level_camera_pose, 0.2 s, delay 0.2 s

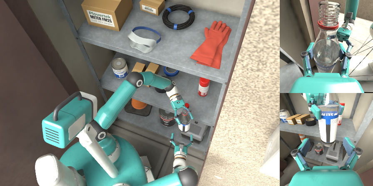R 72 1548 604, 15 13 98, 99 -1 -15, 96. L 95 1487 667, 35 24 -91, -93 0 -35, 67. Camera 2299, -10 86 50, 99 12 0
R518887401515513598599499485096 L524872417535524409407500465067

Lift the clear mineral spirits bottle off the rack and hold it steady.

R518888402517512598598500482096 L523872416533524409406500466063
